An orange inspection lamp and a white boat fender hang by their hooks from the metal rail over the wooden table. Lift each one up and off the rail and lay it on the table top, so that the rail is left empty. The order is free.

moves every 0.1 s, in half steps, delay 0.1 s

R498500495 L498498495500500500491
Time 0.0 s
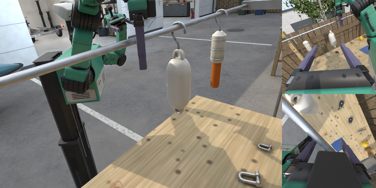C527 R502540369500600499504499400080e457512418 L484534491546507412413521456080e453595574

R500490496497500496500 L507502490496500500500
R505476498493500492500 L527508482489502499482
R510462503487500487500 L540512473485504499500
R513450505482500482500 L547512465485504499492
R511440510481500479500 L545512460485502499500
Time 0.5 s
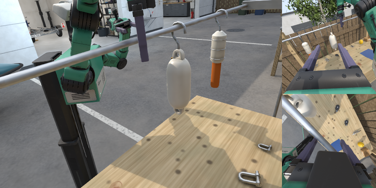C527 R504535368507599492503492400080e456512419 L491536486544500410412518456054e454599571

R503434517479500476500 L539510459487502500500
R497450514483500480500 L522506469491500500500
R495476509e506504523
Re529512517 L497498496
Re535514515
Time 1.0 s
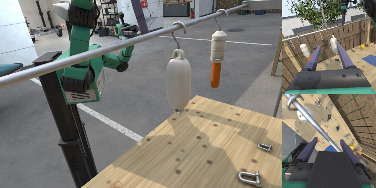C527 R505523372521595479501478402080e453511427 L498538479544492410411514456054e457603567

R502500496500500500500e534516513
R496490500496502498500e527514514 L504500493498500499491
R489466508486510493500 L514502476496502500500
R485446508478516491500 L522504462493502501500
R483442498479518494500 L523506455493500501500
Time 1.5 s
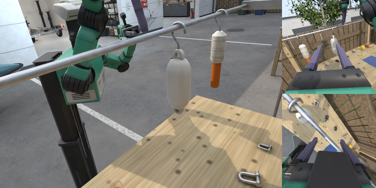C527 R505518372523593472496472404080e459514432 L501538474543491410411513456045e458603566

R485450486484518496500 L525506450493500501500
R489464481489514499500 L527506442495500502500
R493478483494508499500 L527504438495500502500
R496490491 L524504438495500502500
L521504441495500502500e537504454
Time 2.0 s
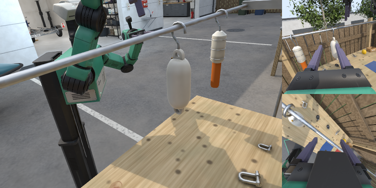C527 R502508370521588458484461409080e459513429 L509540460543486411411509456045e467603559

L518502442496500503500
L518502442496498503500
L518502437496498503500
L518502433498498504500
L520502429498498504500
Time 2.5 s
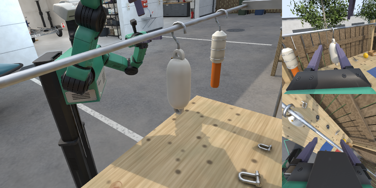C527 R502508370521588458484461409080e459513429 L515541443544483411411505455045e477603546

L519502427498498504500
L518500424498498504500
L517500421498498504500
L516500420500496504500
L513500426
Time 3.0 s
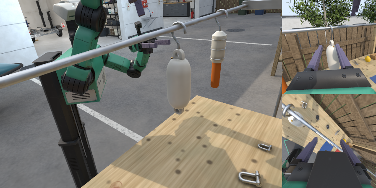C527 R502508370521588458484461409080e459513429 L520542421545484412411502454045e484601528

L509500442501498503500
L506498462
L501498485499498502500
hold
hold
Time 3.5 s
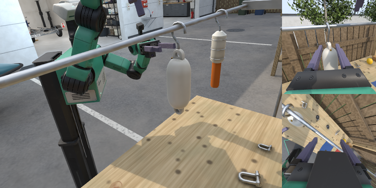C527 R502508369521588458484461409080e459513429 L523542410547485413412500452045e485598516

R496498503
hold
hold
R495498502
L496496503
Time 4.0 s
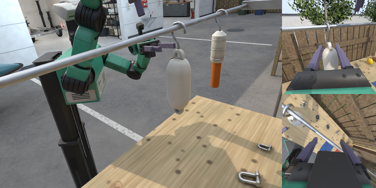C527 R502508369521588458484461409080e459513429 L523542410547485413412500452045e485598516

L496496504
hold
hold
L508500484
R496498503 L520502465
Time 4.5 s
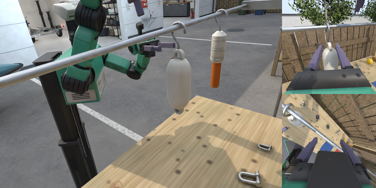C527 R502508369521588458484461409080e458513429 L523542410547485413412500452045e485598516

L523502458
L523502458498502499500
L521500459
L519498463500500500500
L514498471
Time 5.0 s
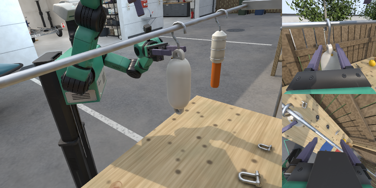C527 R502508369521588458484461409080e458513429 L530542398547485413412500453045e486593509

L507498481500500500460
L503498490498500499460
L499498497498500499460
L499498502500500500467
hold
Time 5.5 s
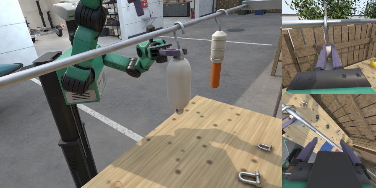C527 R502508369521588458484461409080e458513429 L532543393546485413412500453015e486590504

hold
hold
hold
L496496503
L496482503
L496466503e510470503
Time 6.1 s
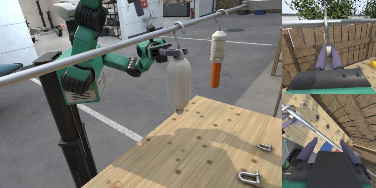C527 R502508369521588458484461409080e458513429 L532542393547485413412500453016e486590505

L489458508e513462509
L483458516e510472512
L470464528
L459474537
L451488545
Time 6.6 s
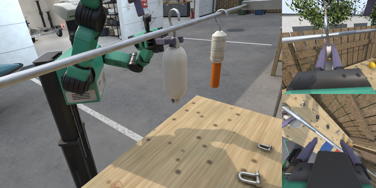C527 R502508369521588458484461409080e458513429 L528533397547486413412500453016e489584507

L452498543
L470500528498500499500
L488500510
hold
hold
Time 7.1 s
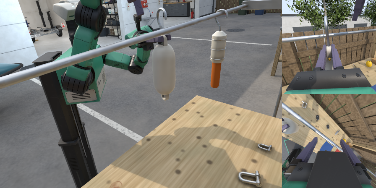C527 R502508370521588458484461409080e458513429 L521533404547485413412500453016e488588512

hold
hold
L493494505
L493494505
hold
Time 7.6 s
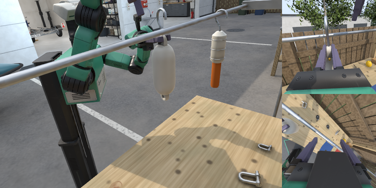C527 R502508369521588458484461409080e458513429 L521533404547485413412500453016e488589512

hold
hold
L490514502509502496500
L485532499518506491500
L479548498524510488500
L477562497529512488500
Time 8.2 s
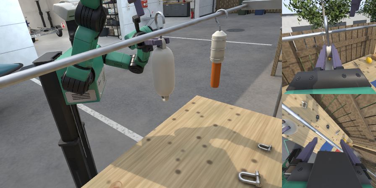C527 R502508369521588458484461409080e458513429 L519537404545489411411506454016e489588514

L477572497530514486500
L477578497530514486500
L476584499531514487500
L476590499532516485500
L477592502531518487500
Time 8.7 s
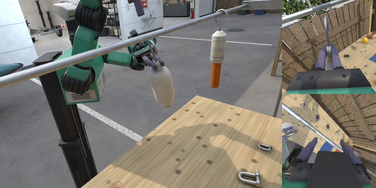C527 R502508369521588458484461409080e458513429 L514557402534510406409528470016e490587521

L477596502531518487500
L478598504530516486500
L479598505530516486500
L479600505531518487500
L479600505530520489500
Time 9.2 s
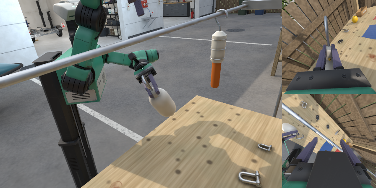C527 R502508369521588458484461409080e458513429 L509584403522532408411545495016e489590525

L481600506529520488500
L483600507528520485500
L483596507528520485500
L484594510530520486500
L486592511530520486500
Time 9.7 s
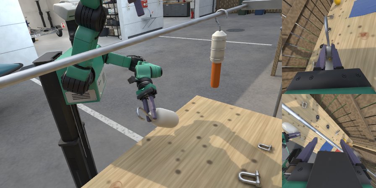C527 R502508369521588458484461409080e458513429 L504613403511553416419554524016e488593524

L487590509528520485500
L487586509526520484500
L488582510526522484500
L490578511526522484500
L490574511526520484500
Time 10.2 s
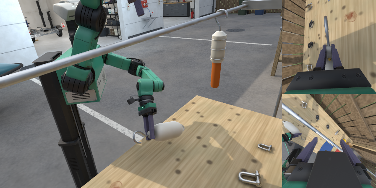C527 R502508369521588458484461409080e458513429 L501638405503572430434554552016e487595518

L493568510526520484500
L495564511525522481500
L495558511525522481500
L495552509522522482500
L497544505516516486500
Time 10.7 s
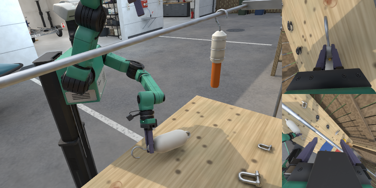C527 R502508369521588458484461409080e458513429 L500658407502585448456548576016e485596509

L497538505510508489500
L497530505505504494500
L500524504
L498512504
hold
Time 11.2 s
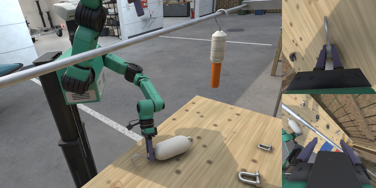C527 R502508369521588458484461409080e458513429 L500668408503589455466543583016e483598504

L499496502
hold
L499498502501500498518
hold
hold
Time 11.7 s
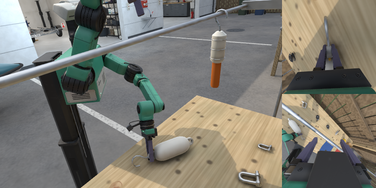C527 R502508369521588458484461409080e458513429 L500669408503589455466543583016e482598503

hold
L498496504
L498486508
L497474514
L495458522
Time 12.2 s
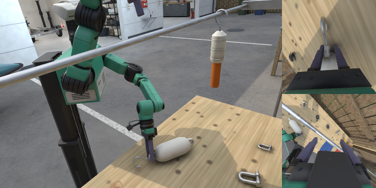C527 R502508369521588458484461409080e458513429 L500668408504589455466543583034e483597504

L495446527500500500511
L495448527496498504500
L495454522489494508521
L499464515482490513500
L503472508475488519527
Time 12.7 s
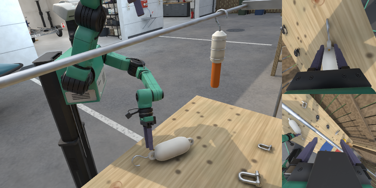C527 R502508369521588458484461409080e458513429 L499656414503588452463546581034e487593514

L507474508472486520500
L512472511472486520500
L518468513470486519500
L521464515470484519500
L525462517470484519500
